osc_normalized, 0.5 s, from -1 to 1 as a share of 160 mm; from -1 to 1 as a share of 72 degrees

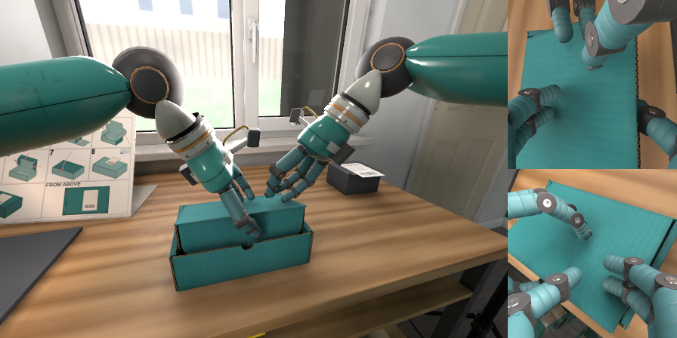R 513 -46 914, 10 56 -82, 67 -65 -36, 20, tips 0 -19 145, 12 18 146, -12 18 146. L 496 9 883, 27 -44 -86, -96 -23 -18, 70, tips 0 45 146, 12 -38 147, -12 -46 146. Base. Head 0 20. Camera 201 0 1071, 94 0 -35, 0 -100 0

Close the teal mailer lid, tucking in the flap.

[-0.043, -0.009, -0.158, 0.000, 0.000, 0.000, 0.67, 0.000, 0.000, 0.000, 0.000, 0.000, 0.000, 0.000, 0.007, 0.003, -0.130, -0.028, 0.051, -0.013, 0.050, 0.000, -0.06, 0.000, 0.033, -0.003, 0.000, -0.036, -0.004, 0.000, -0.016, 0.000, 0.000, 0.000, 0.000, 0.000, 0.000]
